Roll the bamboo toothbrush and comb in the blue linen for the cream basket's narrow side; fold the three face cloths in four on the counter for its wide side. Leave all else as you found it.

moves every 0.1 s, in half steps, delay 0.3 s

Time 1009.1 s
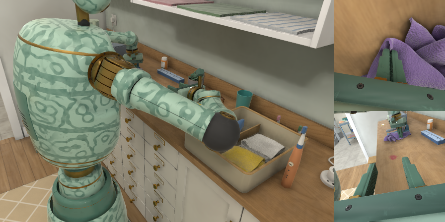C530 R516612490449514585586500552046e538589373 L462651615509600500401509505003e392585589

L497506501
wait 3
L498500499
L498492499
L501484498
L502476494
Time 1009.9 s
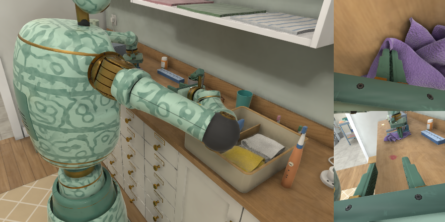C530 R516612490449514585586500552046e538589373 L462651615509600500401509505003e392585589

L502472492499506502500
L503472490499514504500
L502472486499516504500
L501470484501516503500
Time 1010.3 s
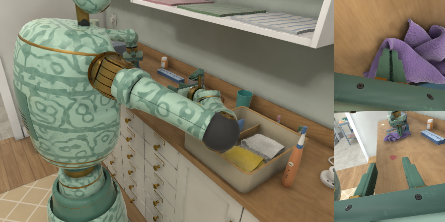C530 R516612490449514585585500552046e538589373 L463647614509600500401509505003e391584589

L501474484501516503500
L501480485499514502500
L502484486499510502500
L502488488499508502500
